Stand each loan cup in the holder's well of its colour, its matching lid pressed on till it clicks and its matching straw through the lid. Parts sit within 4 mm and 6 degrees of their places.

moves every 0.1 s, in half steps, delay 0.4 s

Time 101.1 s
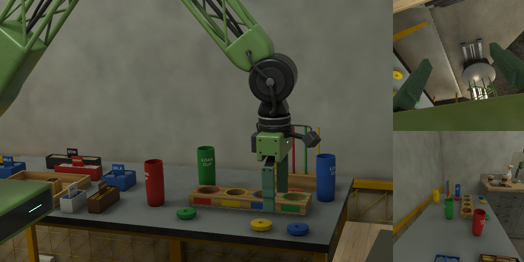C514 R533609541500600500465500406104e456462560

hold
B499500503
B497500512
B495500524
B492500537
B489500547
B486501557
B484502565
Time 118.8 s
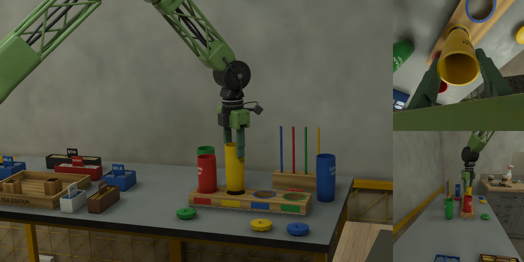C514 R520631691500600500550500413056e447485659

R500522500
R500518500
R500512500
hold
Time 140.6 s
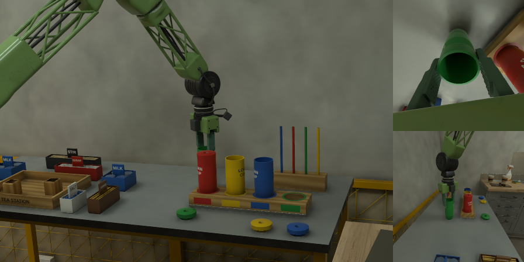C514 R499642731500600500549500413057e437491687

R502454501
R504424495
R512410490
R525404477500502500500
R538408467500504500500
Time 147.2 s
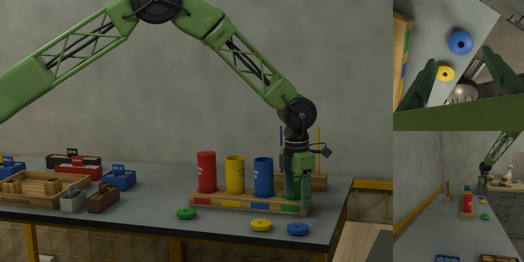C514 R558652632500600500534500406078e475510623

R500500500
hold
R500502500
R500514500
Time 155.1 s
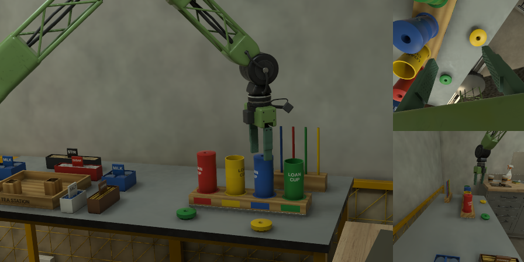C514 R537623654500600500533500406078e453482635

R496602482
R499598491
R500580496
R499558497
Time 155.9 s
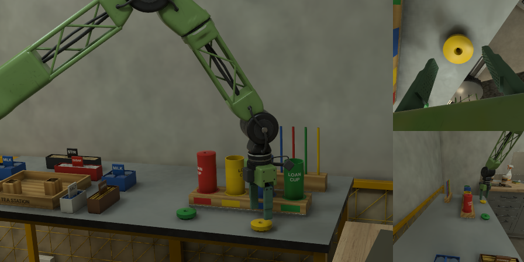C514 R535659641500600500533500406078e469502630

R500512500
R500526500
R502530501
R500524500
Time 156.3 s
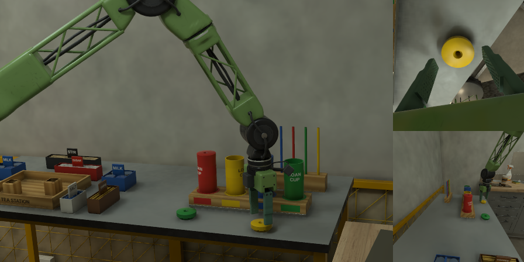C514 R535661641500600500533500406078e469503630

R500514500
hold
hold
R500498500500500500468
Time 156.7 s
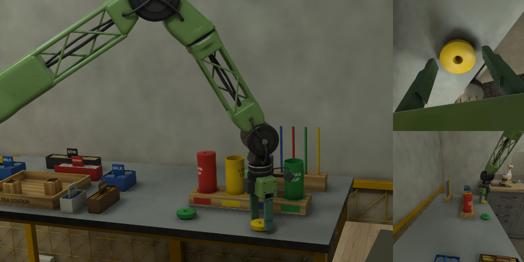C514 R535666641500600500533500406078e471506631

hold
R500500500
hold
hold
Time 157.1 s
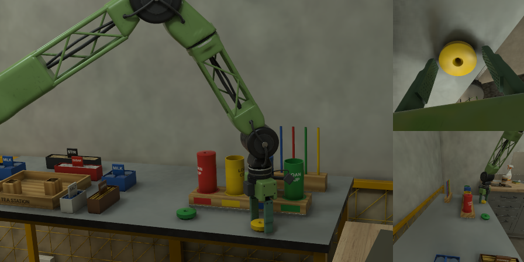C514 R535667641500600500533500406074e472507631

hold
hold
hold
R500476500
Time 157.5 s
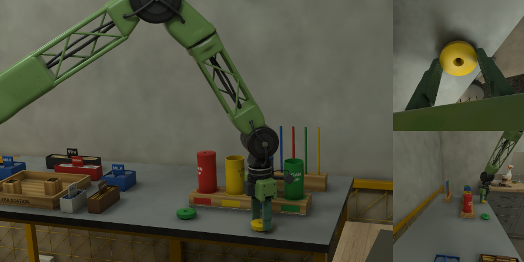C514 R535667641500600500533500406058e472507631

R499450502
R496418505
R496400511
R493392523
R491394535
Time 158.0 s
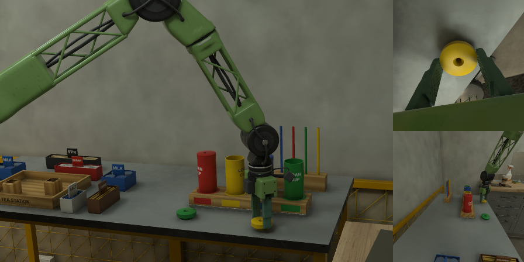C514 R535660642500600500533500406058e470503631

R484406554
R480414570
R477432585
R473448595
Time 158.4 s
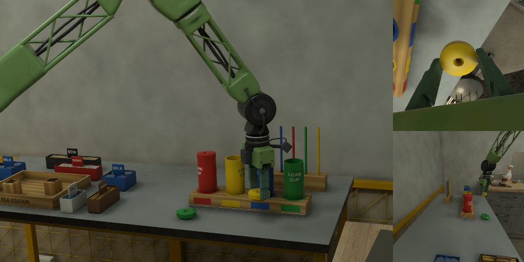C514 R533640646500600500533500406058e459489632

R470462602
R470472604
R470488604
R472502598
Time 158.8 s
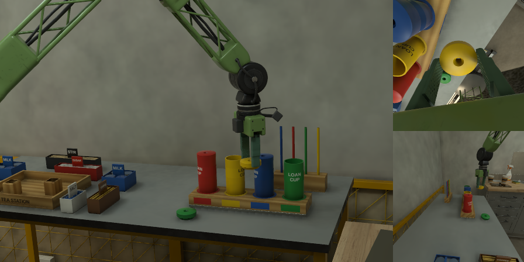C514 R528624663500600500533500406058e449480641

R480520571
R490534539
R497526514
R499510504
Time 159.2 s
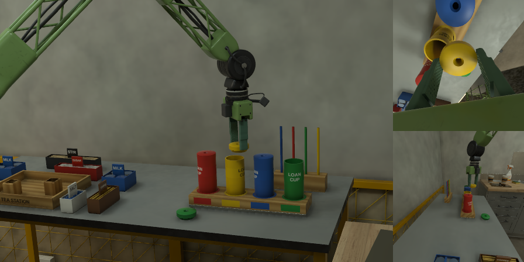C514 R522621685500600499533499406058e443479654

hold
hold
R501506503
R499512504
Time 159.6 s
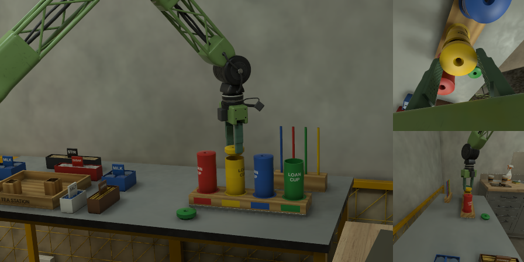C514 R520626691500600500533500406058e445482658

R499518502
R500518500
R500518500
R500516500
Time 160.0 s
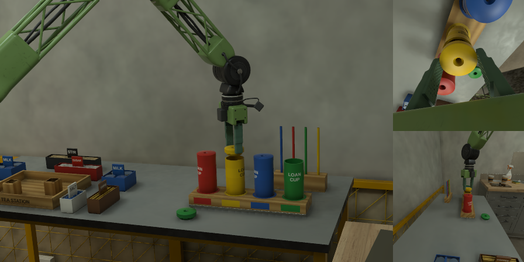C514 R520627691500600500533500406058e445482658

R500516500
R500518500
R500522500
R500526500
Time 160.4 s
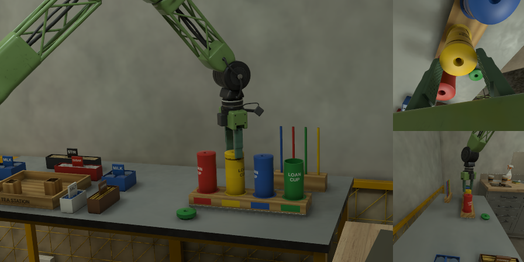C514 R520631691500600500533500406058e446484659

R500526500
R500524500
R500514500
R500506500
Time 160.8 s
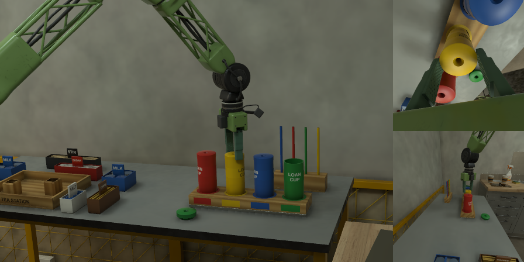C514 R520631691500600500533500406058e447485659

R500504500
hold
hold
R500500500
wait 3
R500500500500500500513
hold
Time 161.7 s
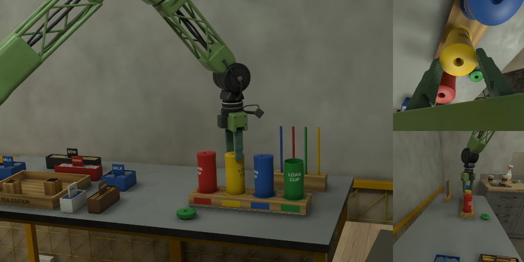C514 R520631691500600500533500406058e447485659

hold
hold
hold
hold
R500480500
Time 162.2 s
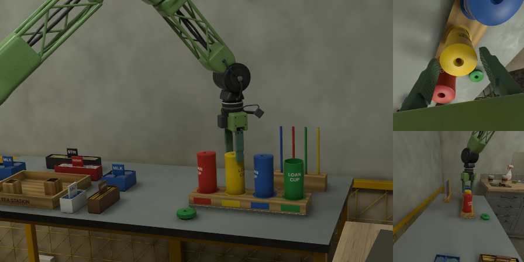C514 R520631691500600500533500406071e447485659

R493460495
R465450480
R435456463500500500507
R415468453
R408486449
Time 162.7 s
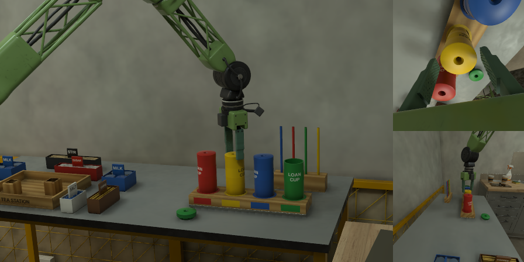C514 R519626690500600500533500406071e445482658

R408508449
R412524450
R424552459
R440576467
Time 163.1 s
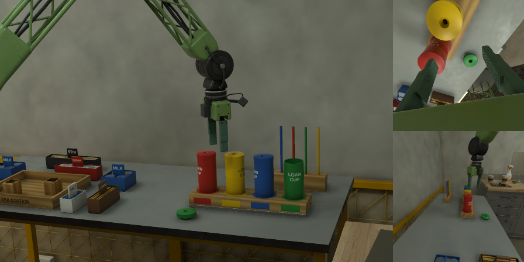C514 R503621682501600500533500406078e434469652

R458596476
R470602483
R482604491
R489600494
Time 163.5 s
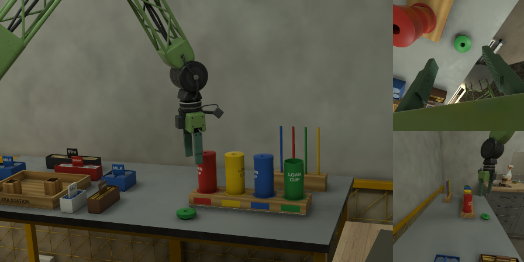C514 R487631672501600500533500406078e433468650

R494582498
R498558499
R500530500
hold
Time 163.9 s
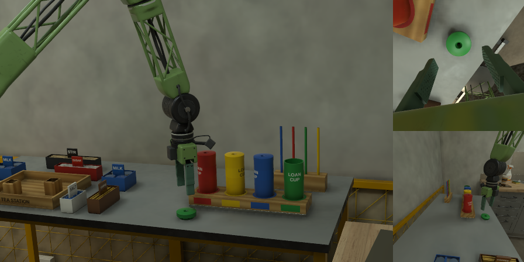C514 R482653670500600500533500406078e445481655

hold
hold
R500512500
R500526500
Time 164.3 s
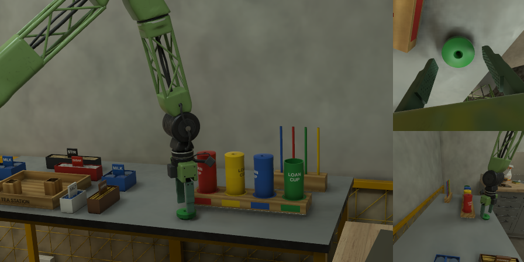C514 R482661670500600500533500406078e450487657

R502530501
R500524500
R500512500
hold
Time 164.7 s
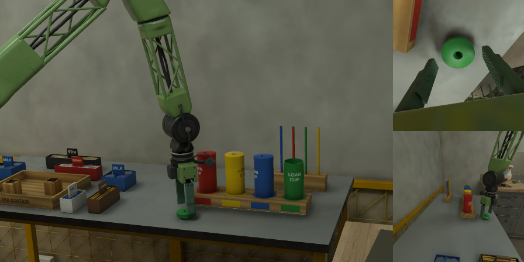C514 R482663670500600500533500406078e452489657

hold
R500500500500500500468
hold
hold
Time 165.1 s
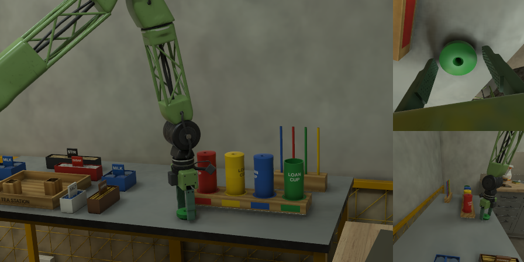C514 R482667670500600500533500406078e453492658

hold
hold
hold
hold
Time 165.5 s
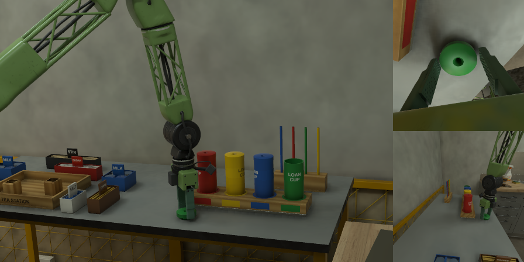C514 R482667670500600500533500406059e453492658

hold
R500478500
R500452500
R503422499
R506406500
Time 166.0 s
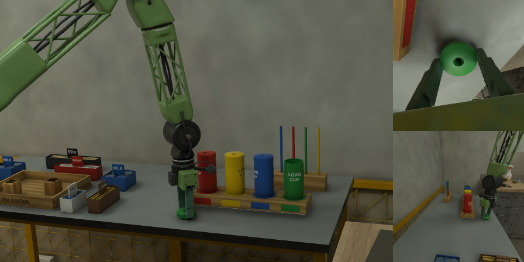C514 R482667670500600500533500406058e453492658

R515396501
R527394502
R544402503
R558410505
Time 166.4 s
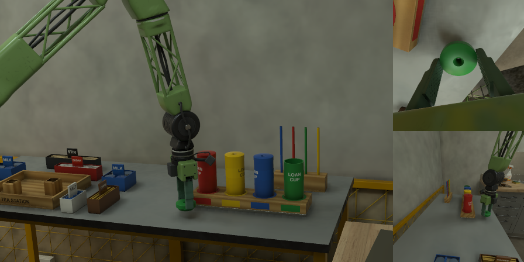C514 R483652670500600500533500406058e445480654

R575426505
R590442506
R600464507
R606478508
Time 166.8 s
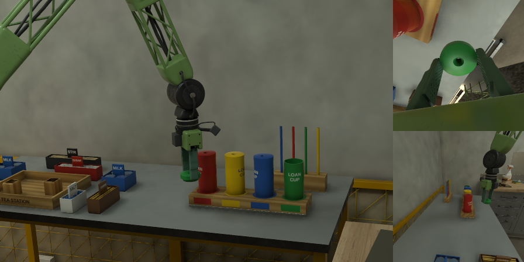C514 R490633670500600500533500406058e435469648

R609486506
R608488508
R610490509
R609492506
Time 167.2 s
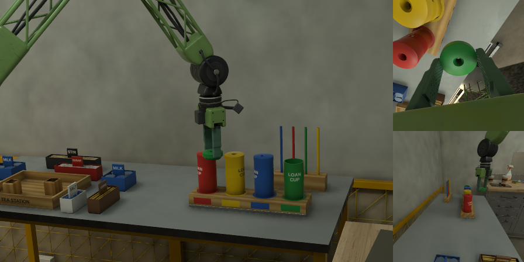C514 R509622672499600500533500406058e439472646

R609494506
R608498508
R605510509
R596524506
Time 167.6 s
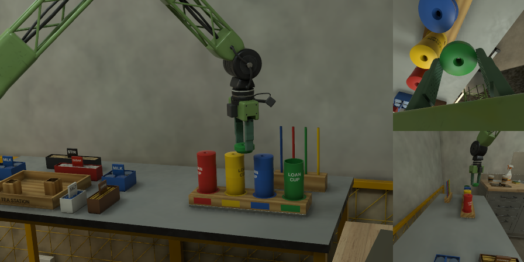C514 R533619673499600500533500406058e450483646

R567536504
R535540503
R513524500
R504508500
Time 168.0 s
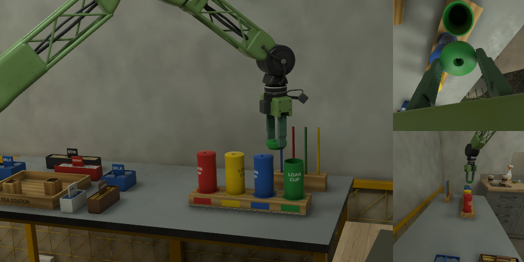C514 R558620675499600500533500406058e462499647

hold
hold
R499508502
R499512502
